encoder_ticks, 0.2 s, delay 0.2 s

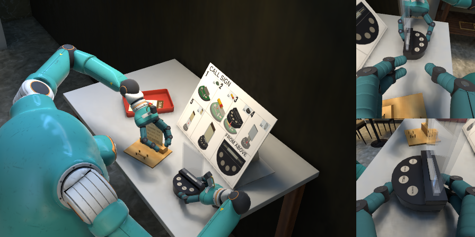R joints 30 33 -5 95 -83 92 -161, 414 -131 31, -13 88 -46, 99 15 1, 71, tips 0 -44 145, 12 44 147, -12 44 146. L joints 72 70 -66 125 -82 33 -111, 393 32 123, 10 -78 -62, -99 -13 0, 30, tips 0 24 145, 12 -23 147, -12 -23 147. Torso joints 472. Base. Camera -204 -968 1134, 44 66 -61, 84 -54 2
2387,2421,1993,3124,1101,3097,216,71,0,-44,145,12,44,147,-12,44,146,2865,2843,1294,3473,1113,2428,788,30,0,24,145,12,-23,147,-12,-23,147,472,0,0,2048

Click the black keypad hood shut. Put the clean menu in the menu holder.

2387,2420,1994,3124,1101,3096,215,56,0,-11,138,12,17,143,-12,18,143,2864,2843,1294,3473,1113,2428,787,30,0,24,145,12,-23,147,-12,-23,147,472,0,0,2048
